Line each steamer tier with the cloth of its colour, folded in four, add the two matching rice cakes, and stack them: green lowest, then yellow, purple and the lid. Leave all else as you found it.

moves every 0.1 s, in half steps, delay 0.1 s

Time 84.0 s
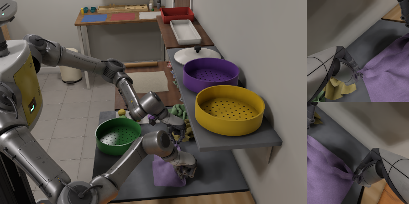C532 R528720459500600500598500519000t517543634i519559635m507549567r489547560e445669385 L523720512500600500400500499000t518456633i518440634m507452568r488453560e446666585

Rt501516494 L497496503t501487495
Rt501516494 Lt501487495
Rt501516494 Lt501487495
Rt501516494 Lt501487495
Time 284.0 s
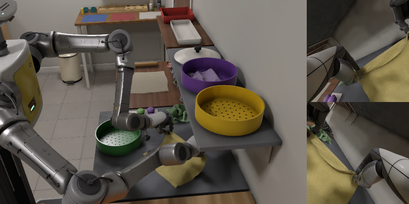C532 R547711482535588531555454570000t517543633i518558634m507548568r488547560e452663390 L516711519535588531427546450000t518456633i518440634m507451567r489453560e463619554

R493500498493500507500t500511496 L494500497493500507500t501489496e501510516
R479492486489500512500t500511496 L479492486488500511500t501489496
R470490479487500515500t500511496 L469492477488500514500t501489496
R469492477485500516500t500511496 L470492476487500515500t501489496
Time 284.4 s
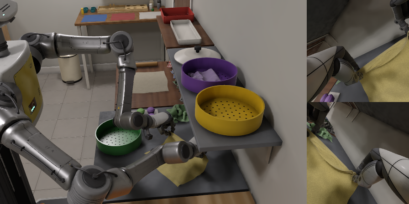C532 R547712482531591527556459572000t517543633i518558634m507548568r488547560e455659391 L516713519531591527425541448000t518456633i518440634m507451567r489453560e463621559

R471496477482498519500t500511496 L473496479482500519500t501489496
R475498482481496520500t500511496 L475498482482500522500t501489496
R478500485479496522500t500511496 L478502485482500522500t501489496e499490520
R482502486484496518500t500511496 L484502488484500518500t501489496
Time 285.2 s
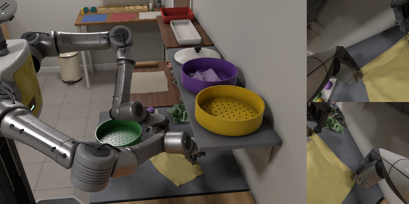C532 R539712474511599509560486579000t517543633i518558634m507548568r488547560e461636389 L507713511511599509419514443000t518456633i518440634m507451567r489453560e463618565

Rt500511496 L497498503t501489496
Rt500511496 Lt501489496
R497496506t500511496 L496498504t501489496
Rt500511496 Lt501489496
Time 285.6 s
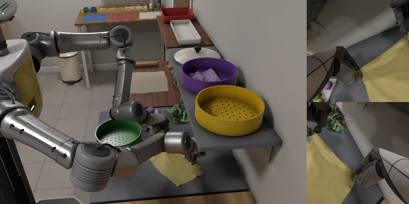C532 R539712474511599509560486579000t517543633i518558634m507548568r488547560e461636389 L507713511511599509419514443000t518456633i518440634m507451567r489453560e462618565

R496498504t500511496 Lt501489496
Rt500511496 Lt501489496
Rt500511496 Lt501489496
Rt500511496 L499500501t501489496
R488500495496496504500t500511496 L493504498496500504500t501489496
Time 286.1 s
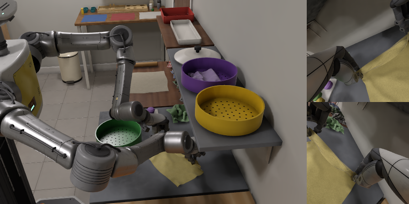C532 R539712474511599509560486579000t517543633i518558634m507548568r488547560e461636390 L507713511511599509419514443000t518456633i518440634m507451567r489453560e462618565

R478502488494494508500t500511496 L486508494494500508500t501489496
R472506484491492511500t500511496e510464508 L482510492491500511500t501489496
R471510483491492511500t500511496e510470508 L481512491490500509500t501489496
R470514481488492511500t500511496e508480509 L481516491490502509500t501489496
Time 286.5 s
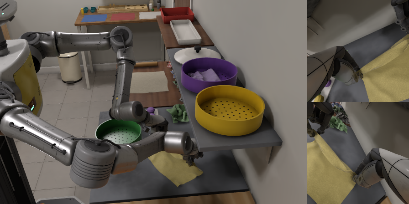C532 R536713472506600506558492581000t517543633i518558634m507548568r488547560e462632389 L505715510506600505418507443000t518456633i518440634m507451567r489453560e462619566

R467518481487490509500t500511496e504488507 L479520489491502511500t501489496
R470520484488488508500t500511496e508494512 L481520491492502512500t501489496
R472524487488488508500t500511496 L482522492492502512500t501489496
R482524495491490505500t500511496 L490522495494502508500t501489496
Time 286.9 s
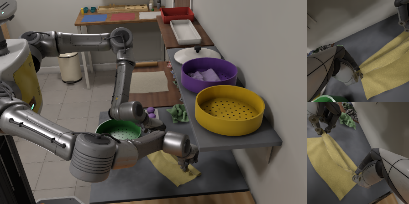C532 R529717467499600498552502585000t517543633i518558634m507548568r488547560e462628390 L501719507498600499417497444000t518456633i518440634m507451567r489453560e462622568

R492518500497492500500t500511496 L496516498t501489496
R493520501501492499500t500511496 L496518501501500499500t501489496
R494518500501494499500t500511496 L496514501502500496500t501489496
R497512500500496500500t500511496 L497508500t501489496
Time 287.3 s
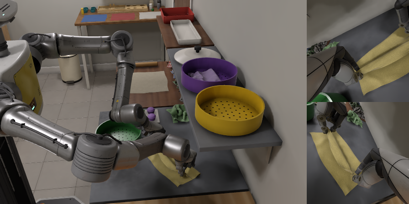C532 R527723466498600495546505589000t517543633i518558634m507548568r488547560e462630390 L500723506494600497417493444000t518456633i518440634m507451567r489453560e462625568

Rt500511496 Lt501489496
Rt500511496 Lt501489496
Rt500511496 Lt501489496
Rt500511496 Lt501489496
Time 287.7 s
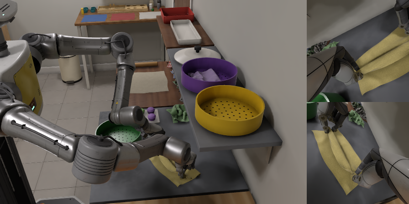C532 R527724466498600495544505589000t517543633i518558634m507548568r488547560e463631391 L500725506496600497417495444000t518456633i518440634m507451567r489453560e462626568

Rt500511496 Lt501489496
Rt500511496 Lt501489496
R497498500t500511496 L499498501t501489496
Rt500511496 Lt501489496
Rt500511496 Lt501489496
Rt500511496 L497498500t501489496
Rt500511496 Lt501489496
R494500500503500497500t500511496 L497500500501500499500t501489496
R493506495507500496500t500511496 L492508497505500493500t501489496e502506479
R492510494509500495500t500511496 L489510497506500492500t501489496
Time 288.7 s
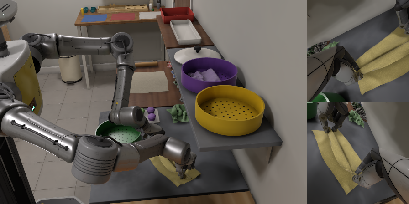C532 R527725466498600496544504590000t517543633i518558634m507548568r488547560e462632390 L500725506496600497417495444000t518456633i518440634m507451567r489453560e462627567

R493508495t500511496 L490508498t501489496
R494504500t500511496 L494506500t501489496
R497504503t500511496 L496504501t501489496
R496502501t500509497i501491497r500499501 L494502500t500491497i501509497m500500501
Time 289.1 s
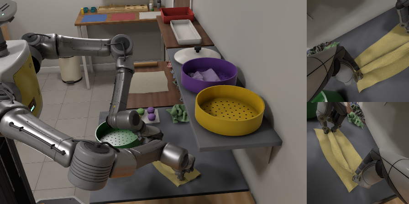C532 R526727465500600500544500590000t517543633i518558634m507548568r488547560e461633388 L498727505500600500417500444000t518456633i518440634m507451567r489453560e462628564

R494500497t500503499i500498499m499499504r501498504 L493502498t499498499i500503499m500501505r500502504
R495500494t499496501i499504501m499499505r500499507 L492502497t499505501i500497501m500501509r500503508
R495500494t498490501i498511501m499499510r501498509 L490502498t498512501i499491501m500501507r500501508
R493500495t499492501i499507501r500498507 L489502497t498509501i499494501r500501506
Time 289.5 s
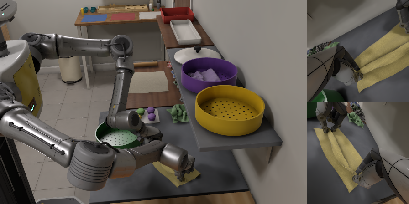C532 R526727464500600500544500590000t517543633i518559634m507547571r489545564e460634388 L498727504500600500417500444000t517457633i518440634m507453572r489455564e462628564

R493500495t498488501i499508501m500500505 L489504497t498508501i498491501m500500502r500501504
R495500494i499504501m500500503 L490504498t500503500m500500502
R495500494t498488501i499507501r500500501 L490504498t499506500i498491501m500500502
R495502494 L489504497t499504500i499493501m499500502
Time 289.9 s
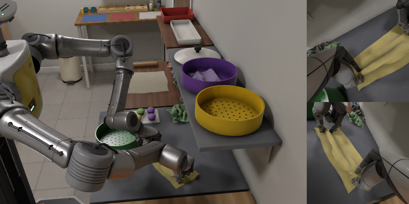C532 R525727463500600500544500590007t516534634i517568635m507547579r489543571e460633387 L496727503500600500417500444007t516466634i517433635m507453577r489457571e462628563

R495502494t498490501i499508500 L487504498t499508500i499490501m499500502
Rt498488500i499511499 Lt499507500i500487500m500500502
R496502498i499510499 L493504501i499487500
Rt499491500i500506500 L496504501i499488500
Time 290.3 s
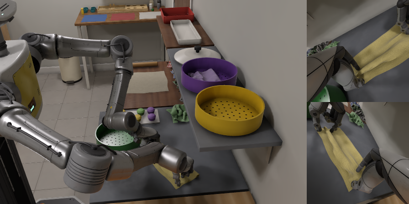C532 R525727462500600500544500590019t515526634i516576636m507547580r489543571e459633386 L495727503500600500417500444018t515473634i516426635m507453579r489457571e462629563

Rt499496500
Rt501507500i501495500m500500499r500500499 Li499495500
Rt501514498i501489498m500500496r500500497 Li500498500
Rt501517497i501486497 Li500499500
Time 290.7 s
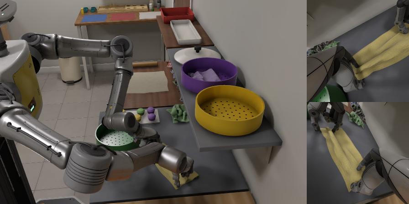C532 R525727461500600500544500590024t514523634i516579635m507547580r489543571e459633386 L494727502500600500417500444025t514476634i516417635m507453580r489457571e462629562

Rt501513498i501489498m500500496r500500497 Li500501500
R497496503t500506499i501495499m500500499 L497500503t500497499
R497488503t498496501i499503501m500500501r500500501 L497494503t501491499i501507500m500500498r500499498
R497482503t498488502i499509502m500500502r500500503 L497488503t499503500i500502500m500500501r500500501
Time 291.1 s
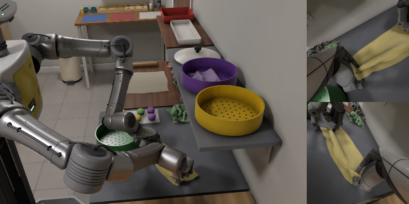C532 R525727461500600500544500590001t517539632i518566633m507546575r489543568e459633385 L494727503500600500417500444025t514476634i516417635m507453580r489457571e462629563

R497478503t497483502i498514502m500501504r500500504 L499482501i500501501m500500501r500500501
R496476501500506500500m500500502 L499478501500504500500
R493476501500516500500m500500503r500500501e496486493 L499476501500510500500
R490476501500524500500e491496487 L500476503499514499500
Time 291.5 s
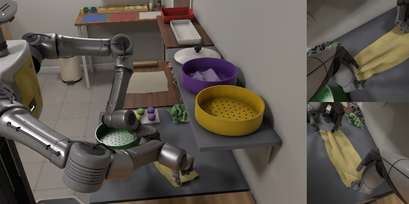C532 R525723461500600500546500589023t514524634i516578635m507547579r489543571e459631384 L494724503500600500416500445026t514478634i516419636m507453580r489457572e462627564

R486474505500528500500e485510481 L501474504499514499500
R483474505500528500500e484516479 L503474506500516500500
R480472505500528500500 L505472509500516500500
R481476503500524500500 L504474507500512500500e499472514
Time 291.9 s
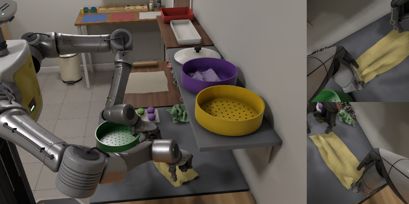C532 R523718462500600500562500579026t514521634i516580635m507546580r489543572e455632380 L495719503500600500411500454027t514479634i516419636m507453580r489457572e462622567

R489486502501514499500 L501486504500506500500
R496496501
R499500501
hold
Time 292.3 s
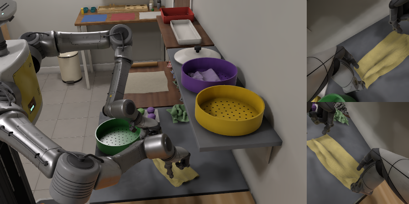C532 R520715462501600500570500571026t514521634i516580635m507546580r489543572e453634377 L496716504500600500409500460027t514479634i516419636m507453580r489457572e462618568

L497498503
hold
hold
L497498503
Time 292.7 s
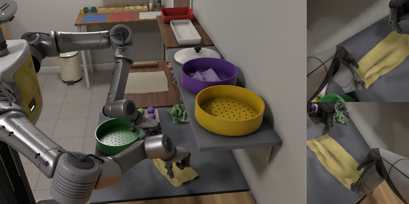C532 R521715462500600500570499572026t514521634i516580635m507546580r489543572e453634377 L496716504500600500409500459027t514479634i516419636m507453580r489457572e462618569

hold
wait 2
R494496505501512501500 L501500504497510500500
R490494507506524503500 L507500507494518500500i500501499
R487494509508530503500t500504500i500497500m500501499r500500499 L508500512494522500500
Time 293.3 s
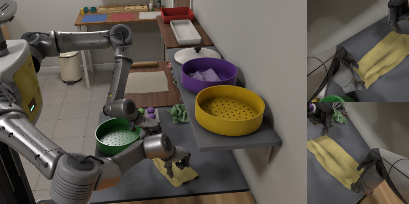C532 R520715462500600501574499567026t514521634i516580635m507546580r489543572e453635377 L496716504500600499407500464027t514479634i516419636m507453580r489457572e462618570

R487496509508530503500t500500501i500500501m500501500r500500499 L509500513493524498500
R488496511508530503500r501500500 L509500510493524498500
R488496511507530502500t500499500r500500501 L509500510492522500500
R488498511507530502500i500499500 L509502510493522501500t500495500i500504500m500500499r500500499
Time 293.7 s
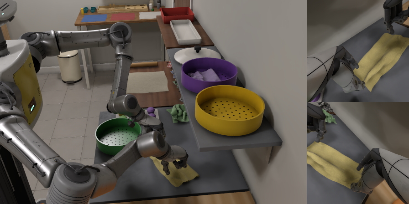C532 R518714464498600508587498550026t514521635i516581636m507547580r490543571e450642375 L499716506500600495402499480026t514479634i516420635m507453580r489457572e460618577

R488498514508528503500 L509502510494522500500t500499500i500500501m499500500e492500526
R488498514508528503500 L509500510493522498500t500497500i500502500e490502528
R487498515507530502500 L510500508492522500500t500501500i500499500e490504531
R487498515507530502500 L508500509492522500500t500501500r500500501e490504531
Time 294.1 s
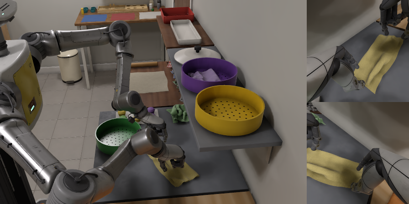C532 R516714467498599514595497530025t514522634i516580636m507547580r489543572e448648376 L501717508499600491400498496023t514477634i516421635m506453580r489457571e458618584

R489496518508530503500t500501500 L507500507493522498500t500501500
R488500516508528503500 L508502509493522498500
R488500516507528502500i500499500 L508502506493524498500
R488498516507530502500 L510500508493522498500
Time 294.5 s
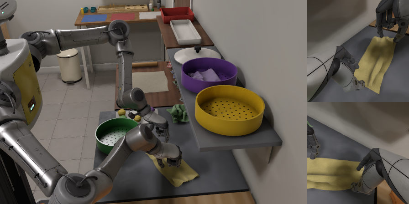C532 R514714470500598520600498509025t514523634i516580636m507547580r489543572e447654378 L503717509497599486401499512024t514477634i516421635m506453580r489457572e456619590

R488498519508530503500e509526522 L508502506493522501500i500501500
R488500519507528502500 L508502506494522503500
R489500521506526497500 L510500505494524503500
R488500522504524496500 L508498503494524503500
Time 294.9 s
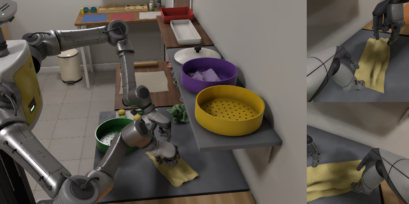C532 R512714475505596526599499485024t514523634i516579636m507547580r489543572e448662383 L506718510493598483405499531024t514477634i517421635m506453580r489457572e454620594

R485500525504524496500 L508500503494522503500
R484500528507526496500 L510500505494522503500
R486502529507526496500 L510500505494524503500
R487502531506524497500 L510500505496524504500
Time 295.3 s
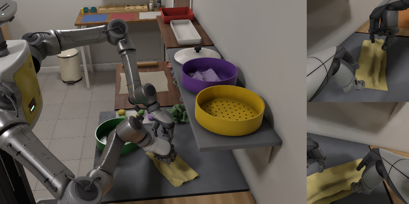C532 R509714480512595529594498467024t514523634i516579636m507547580r489543572e448670390 L508718510488597480412499547024t514477634i517421635m506453580r489457572e454619595

R487502531504524496500 L511500503496522504500
R484504530504526496500e506530548 L510500502494522503500
R486504532506526497500e506528551 L508500503494522503500
R487504533506526497500e504530553 L508502503496522504500
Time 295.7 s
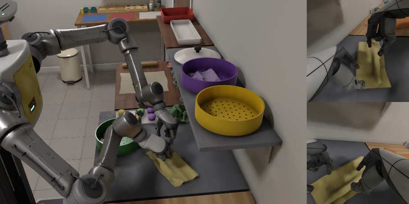C532 R508715486519594530588497452024t514523634i516579636m507547580r489543572e449675397 L510719511483596479420499559024t514477634i517421635m506453580r489457572e455617592

R486504532506524497500e502530552 L510502502496524504500
R487506531506524495500e499530552 L508502500496524504500
R489504529506526495500e497528554 L507500502496522504500
R490506528506526497500e497526554 L504502502496522504500
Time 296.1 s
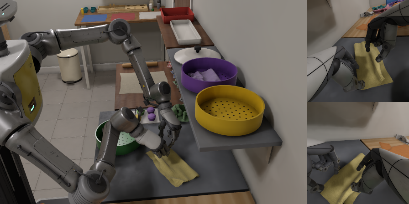C532 R506716492527592530578498437024t514523634i516579636m507547580r489543572e449681408 L511720511477595480431498572024t514477634i517421635m506453580r489457572e457616587

R490506528506524497500 L504502502494524503500
R492508524504524496500 L503504500494524503500
R493508522504524496500 L503506500496520504500
R493514519503516497500e497512532 L501508499497512503500e505532482
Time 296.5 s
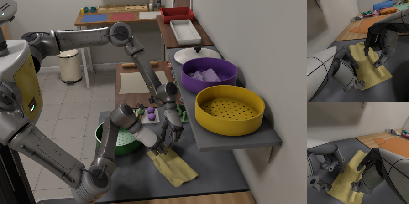C532 R505718498534590528565499424024t514523634i516579636m507547580r489543572e448687418 L513720511471594480444500583024t514477634i517421635m506453580r489457572e459618581

R495520518501506499500e496508522 L502512496e502534493
R498526515e495508515 L499516496e500534494
R498528513 L500518494e502530490
R500518506 L499512496e502524493
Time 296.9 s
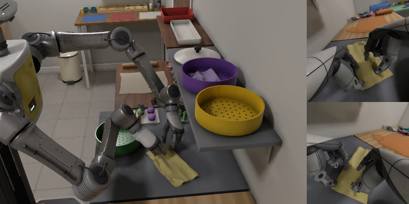C532 R504723501536589527561500421024t514523634i516579636m507547580r489543572e446689424 L513723511469593481447500585024t514477634i517421635m506453580r489457572e460623579

Le502516496
hold
R497496500
hold
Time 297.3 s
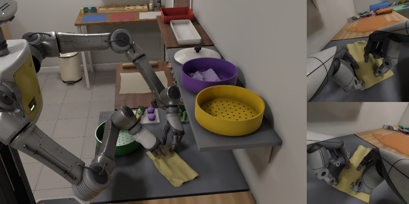C532 R504724502536589528561500421024t514523634i516579636m507547580r489543572e446690425 L513725510469593481447500585024t514477634i517421635m506453580r489457572e459625579

hold
R499498499 L499500499
hold
hold
R499498499
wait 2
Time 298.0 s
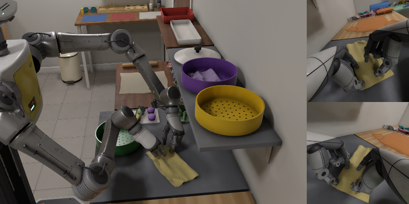C532 R504724502536589528561500421024t514523634i516579636m507547580r489543572e446690425 L513725510469593480447500585024t514477634i517421635m506453580r489457572e459625579

R497504500 L497504497
R496508498 L499510496
R494508500499504501500 L499510496
R494506500498508504500 L499508499
R493504498498506504500 Lt500499500
